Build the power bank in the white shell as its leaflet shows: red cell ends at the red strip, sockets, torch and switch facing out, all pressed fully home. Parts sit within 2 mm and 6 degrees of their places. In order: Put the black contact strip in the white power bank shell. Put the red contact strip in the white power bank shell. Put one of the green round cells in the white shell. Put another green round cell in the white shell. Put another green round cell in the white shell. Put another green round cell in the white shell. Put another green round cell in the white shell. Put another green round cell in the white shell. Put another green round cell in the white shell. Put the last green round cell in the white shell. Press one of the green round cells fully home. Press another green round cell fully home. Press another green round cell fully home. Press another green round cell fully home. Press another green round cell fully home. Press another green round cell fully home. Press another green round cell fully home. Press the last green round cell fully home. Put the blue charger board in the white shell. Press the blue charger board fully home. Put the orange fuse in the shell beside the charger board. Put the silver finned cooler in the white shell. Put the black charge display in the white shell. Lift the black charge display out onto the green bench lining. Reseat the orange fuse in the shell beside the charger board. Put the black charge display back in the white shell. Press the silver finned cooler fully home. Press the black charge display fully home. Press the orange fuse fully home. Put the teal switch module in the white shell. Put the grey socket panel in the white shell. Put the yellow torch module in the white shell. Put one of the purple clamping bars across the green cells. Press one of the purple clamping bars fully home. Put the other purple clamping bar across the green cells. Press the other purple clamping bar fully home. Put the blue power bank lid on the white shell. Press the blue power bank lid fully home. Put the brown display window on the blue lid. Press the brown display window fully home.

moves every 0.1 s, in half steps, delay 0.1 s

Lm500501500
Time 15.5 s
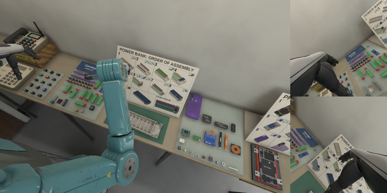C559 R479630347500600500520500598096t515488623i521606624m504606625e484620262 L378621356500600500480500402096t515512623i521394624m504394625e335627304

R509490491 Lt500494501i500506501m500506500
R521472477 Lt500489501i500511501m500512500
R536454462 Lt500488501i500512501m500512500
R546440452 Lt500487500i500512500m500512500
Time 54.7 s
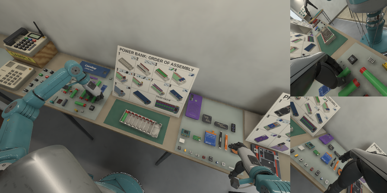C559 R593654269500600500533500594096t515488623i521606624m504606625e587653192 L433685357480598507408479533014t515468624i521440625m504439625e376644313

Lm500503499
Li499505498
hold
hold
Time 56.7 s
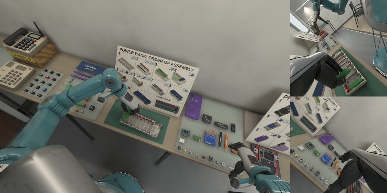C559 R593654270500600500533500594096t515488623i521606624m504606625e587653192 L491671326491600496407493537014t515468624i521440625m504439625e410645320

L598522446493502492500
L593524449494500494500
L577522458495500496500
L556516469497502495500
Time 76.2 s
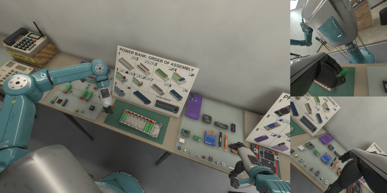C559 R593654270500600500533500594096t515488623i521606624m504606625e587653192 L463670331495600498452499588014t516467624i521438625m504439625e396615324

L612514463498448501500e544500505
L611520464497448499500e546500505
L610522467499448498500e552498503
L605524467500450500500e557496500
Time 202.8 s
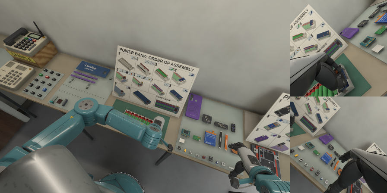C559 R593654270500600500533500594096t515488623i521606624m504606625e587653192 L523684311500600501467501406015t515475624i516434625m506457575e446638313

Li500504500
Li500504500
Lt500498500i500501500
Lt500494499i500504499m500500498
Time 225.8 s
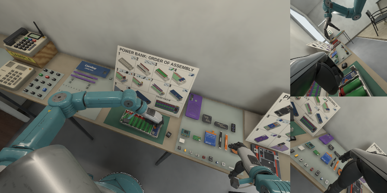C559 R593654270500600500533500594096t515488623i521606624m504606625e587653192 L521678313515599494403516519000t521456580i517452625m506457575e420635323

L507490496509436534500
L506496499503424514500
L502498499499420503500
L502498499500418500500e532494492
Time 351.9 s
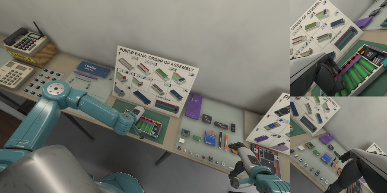C559 R594654270500600500533500594096t515488623i521606624m504606625e587653193 L499684326503600506458507409003t518466606i518440608m506456574e418625324

Li500505500
hold
Lt500499500i500504500
Lt500498500i501504500
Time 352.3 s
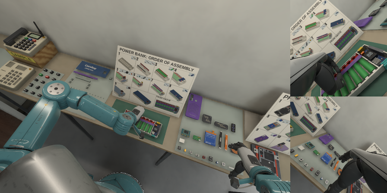C559 R593654270500600500533500594096t515488623i521606624m504606625e587653193 L499684326503600506458507409000t518463606i519446608m506456574e418626324

Lt500498500
Lt500496500i500502500
Lt500496500
Lt500496500
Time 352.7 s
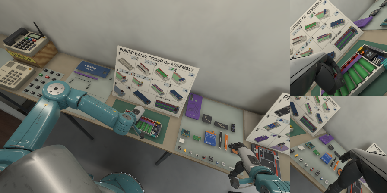C559 R593654270500600500533500594096t515488623i521606624m504606625e587653193 L499684326503600506458507409000t518460607i519448608m506456574e418626324

Lt500499499i500503499m500500499
L500502500t500499498m500500497
L500506500i501503498
L500510500m500500497
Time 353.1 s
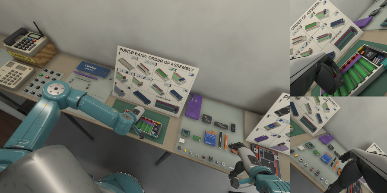C559 R593654270500600500533500594096t515488623i521606624m504606625e587653193 L498685326503600506458507409000t517461606i519449608m507456572e418626324

L500512500m500500497
L500516500t501495498i501505498
L500520500t502488493i502511493m500500498
L498526501t503481489i503516489m500500497
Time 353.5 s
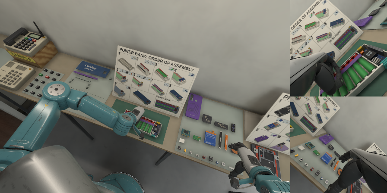C559 R593654269500600500533500594096t515488623i521606624m504606625e587653193 L499685326504600507458508409000t517460605i520450606m507456569e418627324

L498530501t503481488i503516488m500500497e504508498
L498530501t504481489i503516489m500500497
Lm500500497
L498530501
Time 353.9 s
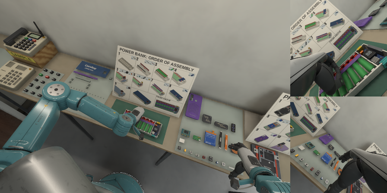C559 R593654269500600500533500594096t515488623i521606624m504606625e587653192 L499686325504600507458509410000t517460604i520450606m507456564e418626324

Lm500499498
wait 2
L498510501
L499490503
L499468503
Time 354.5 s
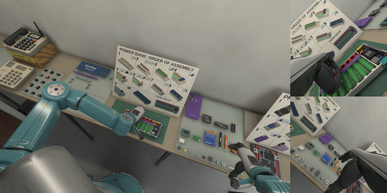C559 R594654270500600500533500594096t515488623i521606624m504606625e587653192 L499684326503600506458507409000t517459606i520450607m507455563e418626324

L496452502
L485456510t503488492i502510492m500501502
L472468524500500500500t502500499i500497498m500500506e462474505
L451476543499500498500t501509501i498488501m500501510e434476504
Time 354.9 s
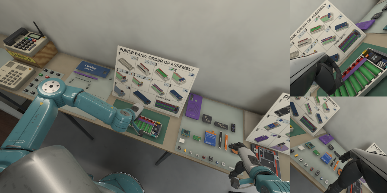C559 R594654270500600500533500594096t515488623i521606624m504606625e587653193 L494676329503600506458507409000t517459605i520448606m507456567e414621325

L432480558498500496500t501510502i498488501m500501509e413484500
L419482569500498496500t500509502m500500505e396488493
L414484572500498496500t500504500e394490485
L411486574498500496500e396492477
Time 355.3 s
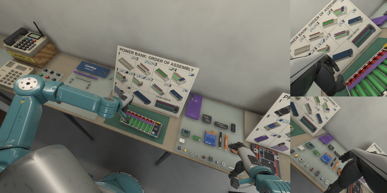C559 R593654270500600500533500594096t515488623i521606624m504606625e587653193 L479672342506600506459508409007t518469607i518438608m507456574e393618324

L410488577498500496500i500499500e404494471
L411490579
L410492577500498496500
L412498576
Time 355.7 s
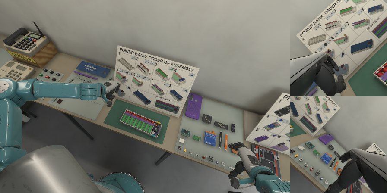C559 R594654269500600500533500594096t515488623i521606624m504606625e587653192 L460670358509599505460508409008t518469606i518437608m507456574e374617317

L413502578498500496500
L414506579498500496500
L412508580500498496500e468500479
L414512579500498496500e478500485
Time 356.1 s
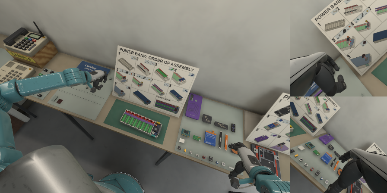C559 R593654269500600500533500594096t515488623i521606624m504606625e587653193 L441671375511599504460508409008t518469606i518437608m507456574e365618311

L415516578e489504492
L415520578501500497500
L415522578500500496500
L415522578
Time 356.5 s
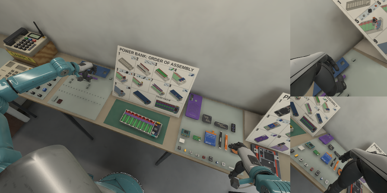C559 R593654269500600500533500594096t515488623i521606624m504606625e587653193 L423675392515599503461509408008t518469606i518437608m507456574e364620310

L421524576501500497500
L434520563501500497500
L452516545
L474508523
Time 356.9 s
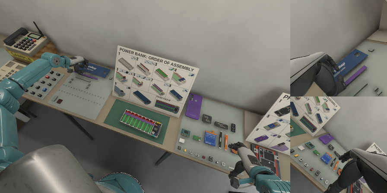C559 R593654270500600500533500594096t515488623i521606624m504606625e587653193 L408679406517599503461509408008t518469606i518437608m507456574e370625314

L490504508
hold
hold
hold
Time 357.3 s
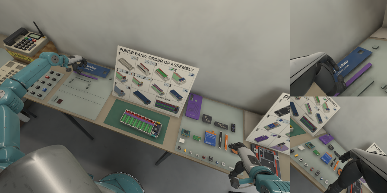C559 R593654270500600500533500594096t515488623i521606624m504606625e587653193 L408679406516599503461509408008t518469606i518437608m507456574e371625315

hold
hold
L502512487
L505526477499498498500
L505536479
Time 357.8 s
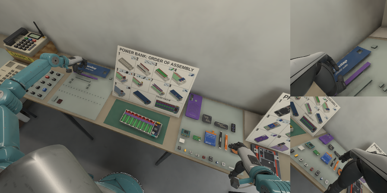C559 R593654270500600500533500594096t515488623i521606624m504606625e587653193 L408682404517599503462509408008t518469606i518437608m507456574e368626313

L502538487
L502534495
L501524497e503504501
L500512500
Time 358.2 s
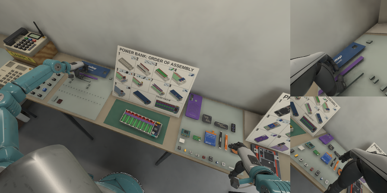C559 R593654270500600500533500594096t515488623i521606624m504606625e587653193 L409689402517598503462509408008t518469606i518437608m507456574e368628312

hold
hold
Lt500497500i500503500
L500502500t500495500i501505500
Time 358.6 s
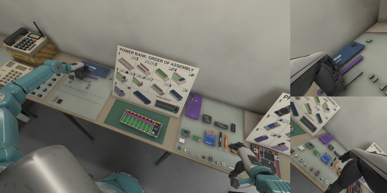C559 R593654269500600500533500594096t515488623i521606624m504606625e587653193 L409689402517598503462509408006t518468606i518438608m507456574e368628313

hold
Li501505500
Lt500503500i500505500
L501502502i500502500
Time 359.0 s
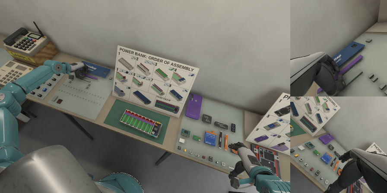C559 R593654269500600500533500594096t515488623i521606624m504606625e587653193 L409689402517598503462509408002t518466607i519443608m507456574e368628313

Lt500500499i500501499
Lt500496498i500501498m500500497
hold
Li500503499m500500497
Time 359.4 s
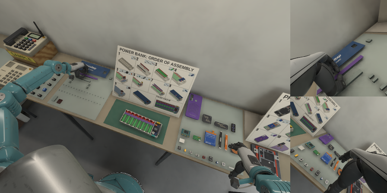C559 R593654269500600500533500594096t515488623i521606624m504606625e587653193 L409689402517598503462509408002t518466606i519443607m507456572e368628313

Lm500500497
Lt500498499m500500497
Lm500500497
L500498500m500500497
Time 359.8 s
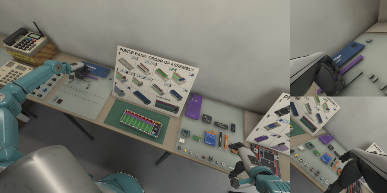C559 R593654269500600500533500594096t515488623i521606624m504606625e587653193 L409689402517598503462509408002t518466606i519443608m507456568e368628313

L502482499
L505464497m500500497
L515464482
L530472468500502500500
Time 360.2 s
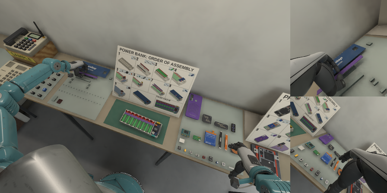C559 R593654270500600500533500594096t515488623i521606624m504606625e587653193 L410684400517599503462509408001t518466606i518443608m507456565e366625312

L549476448500504500500
L564478430
L573478421498504501500e477476483
L577480419
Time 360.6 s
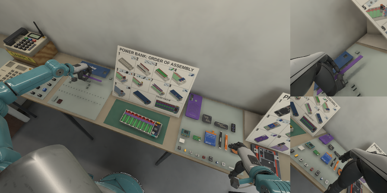C559 R593654269500600500533500594096t515488623i521606624m504606625e587653193 L423679387516599503459509409001t518466606i518443608m507456564e360621308

L578482418497502499500
L581484419497502499500
L581488419
L582492421498502501500
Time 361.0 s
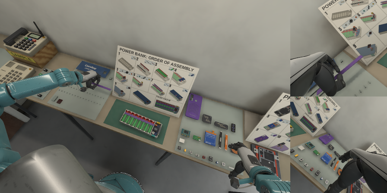C559 R593654269500600500533500594096t515488623i521606624m504606625e587653193 L440675370516599502458509409001t518466606i518443608m507456564e360620308

L583496423e531496524
L583498423497502499500
L585502422
L585506422
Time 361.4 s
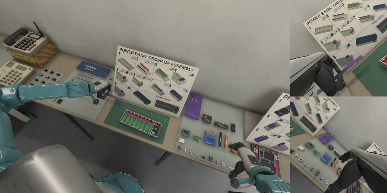C559 R593654269500600500533500594096t515488623i521606624m504606625e587653193 L458675353516599501457508410001t518466606i518443608m507456564e368620313

L584510424498500501500
L584512424e579508536
L584516424t500499500i501504498e592508534
L584516424498500501500
